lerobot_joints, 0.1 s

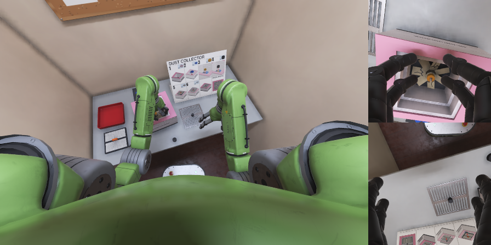R joints -5 -58 91 85 105 164 20, 347 -175 1032, 0 0 -100, 0 100 0, 126, tips 18 -74 147, 18 74 147, -18 74 147, -18 -74 147. L joints -10 -16 55 78 110 160 62, 448 131 966, -1 -1 -100, -53 85 0, 35, tips 18 26 147, 18 -26 147, -18 -26 146, -18 26 146. Torso joints 795. Base. Camera 91 -3 1619, 41 -2 -91, -5 -100 0
{"right_j1.pos": -4.8, "right_j2.pos": -57.8, "right_j3.pos": 91.4, "right_j4.pos": 84.6, "right_j5.pos": 105.4, "right_j6.pos": 164.3, "right_j7.pos": 20.2, "right_grip.pos": 100, "right_thumb_x.pos": 18.4, "right_thumb_y.pos": -73.8, "right_thumb_z.pos": 146.7, "right_index_x.pos": 18.4, "right_index_y.pos": 73.7, "right_index_z.pos": 146.7, "right_middle_x.pos": -18.4, "right_middle_y.pos": 73.7, "right_middle_z.pos": 146.7, "right_ring_x.pos": -18.4, "right_ring_y.pos": -73.7, "right_ring_z.pos": 146.7, "left_j1.pos": -10.0, "left_j2.pos": -16.4, "left_j3.pos": 55.0, "left_j4.pos": 78.2, "left_j5.pos": 109.7, "left_j6.pos": 160.2, "left_j7.pos": 61.7, "left_grip.pos": 28, "left_thumb_x.pos": 18.4, "left_thumb_y.pos": 25.7, "left_thumb_z.pos": 146.6, "left_index_x.pos": 18.4, "left_index_y.pos": -25.7, "left_index_z.pos": 146.6, "left_middle_x.pos": -18.4, "left_middle_y.pos": -25.9, "left_middle_z.pos": 146.5, "left_ring_x.pos": -18.4, "left_ring_y.pos": 25.9, "left_ring_z.pos": 146.3, "t1.pos": 795.5, "forward.pos": 0.0, "left.pos": 0.0, "turn_left.pos": 0.0}

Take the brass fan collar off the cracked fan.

{"right_j1.pos": -4.8, "right_j2.pos": -57.9, "right_j3.pos": 91.4, "right_j4.pos": 84.6, "right_j5.pos": 105.4, "right_j6.pos": 164.3, "right_j7.pos": 20.2, "right_grip.pos": 100, "right_thumb_x.pos": 18.4, "right_thumb_y.pos": -73.8, "right_thumb_z.pos": 146.7, "right_index_x.pos": 18.4, "right_index_y.pos": 73.6, "right_index_z.pos": 146.7, "right_middle_x.pos": -18.4, "right_middle_y.pos": 73.6, "right_middle_z.pos": 146.7, "right_ring_x.pos": -18.4, "right_ring_y.pos": -73.6, "right_ring_z.pos": 146.7, "left_j1.pos": -5.3, "left_j2.pos": -7.1, "left_j3.pos": 50.7, "left_j4.pos": 71.9, "left_j5.pos": 113.9, "left_j6.pos": 154.8, "left_j7.pos": 55.1, "left_grip.pos": 28, "left_thumb_x.pos": 18.3, "left_thumb_y.pos": 25.6, "left_thumb_z.pos": 146.8, "left_index_x.pos": 18.4, "left_index_y.pos": -26.1, "left_index_z.pos": 146.6, "left_middle_x.pos": -18.4, "left_middle_y.pos": -26.2, "left_middle_z.pos": 146.6, "left_ring_x.pos": -18.4, "left_ring_y.pos": 26.2, "left_ring_z.pos": 146.4, "t1.pos": 795.5, "forward.pos": 0.1, "left.pos": 0.0, "turn_left.pos": 0.0}
